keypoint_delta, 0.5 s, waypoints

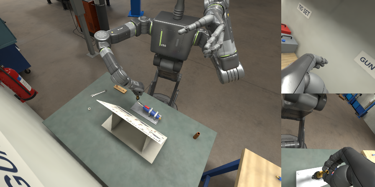R -13 698 548, -1 100 -1, 96 1 27, 0, tips 14 39 124, 24 55 125, 6 50 124, -10 41 58, -21 40 52. L 169 219 391, -83 31 -46, -47 4 88, 96, tips 15 12 123, 21 -106 124, 4 -106 125, -13 -107 122, -28 -104 102. Base. Camera 878, 1 79 62, 100 -1 0

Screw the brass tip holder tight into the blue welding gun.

R499500503506501517499500482t503510496i498493497m500499499r500500500l500501499 L499499501500501500501501500 B500500500
